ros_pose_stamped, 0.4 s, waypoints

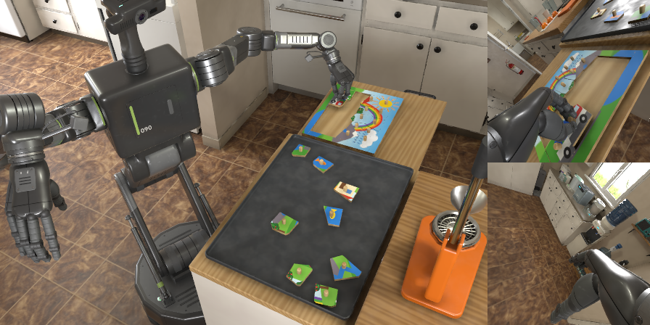R 528 -349 461, 0 0 -100, 92 -39 0, 96, tips 15 -12 123, 21 106 124, 4 106 125, -13 107 122, -28 104 102. L 46 746 17, 2 -1 -100, -100 -5 -2, 4, tips 15 -35 124, 24 -54 126, 6 -55 125, -10 -42 58, -22 -41 52. Base. Camera 1195 -278 1102, -66 32 -68, 51 86 -8
right_pose: {position: {x: 0.5283, y: -0.3486, z: 0.4609}, orientation: {x: 0.833, y: 0.553, z: -0.001, w: 0.000}}
right_gripper: {position: 0.0960}
right_thumb: {thumb_x: 0.0149, thumb_y: -0.0120, thumb_z: 0.1231}
right_index: {index_x: 0.0211, index_y: 0.1056, index_z: 0.1242}
right_middle: {middle_x: 0.0040, middle_y: 0.1063, middle_z: 0.1253}
right_ring: {ring_x: -0.0125, ring_y: 0.1067, ring_z: 0.1216}
right_little: {little_x: -0.0281, little_y: 0.1044, little_z: 0.1022}
left_pose: {position: {x: 0.0463, y: 0.7459, z: 0.0172}, orientation: {x: -0.726, y: 0.688, z: -0.011, w: 0.004}}
left_gripper: {position: 0.0043}
left_thumb: {thumb_x: 0.0151, thumb_y: -0.0353, thumb_z: 0.1242}
left_index: {index_x: 0.0241, index_y: -0.0537, index_z: 0.1256}
left_middle: {middle_x: 0.0064, middle_y: -0.0555, middle_z: 0.1253}
left_ring: {ring_x: -0.0101, ring_y: -0.0421, ring_z: 0.0576}
left_little: {little_x: -0.0217, little_y: -0.0413, little_z: 0.0523}
base: {forward: 0.0000, left: 0.0000, turn_left: 0.000}

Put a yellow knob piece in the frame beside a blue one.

right_pose: {position: {x: 0.5282, y: -0.3487, z: 0.4609}, orientation: {x: 0.833, y: 0.553, z: -0.001, w: -0.001}}
left_pose: {position: {x: 0.0439, y: 0.7465, z: 0.0085}, orientation: {x: -0.729, y: 0.684, z: -0.014, w: 0.008}}
left_gripper: {position: 0.0000}
left_thumb: {thumb_x: 0.0161, thumb_y: -0.0422, thumb_z: 0.1220}
left_index: {index_x: 0.0229, index_y: -0.0494, index_z: 0.1236}
left_middle: {middle_x: 0.0060, middle_y: -0.0515, middle_z: 0.1234}
left_ring: {ring_x: -0.0105, ring_y: -0.0415, ring_z: 0.0581}
left_little: {little_x: -0.0213, little_y: -0.0409, little_z: 0.0527}
base: {forward: 0.0001, left: 0.0000, turn_left: 0.000}
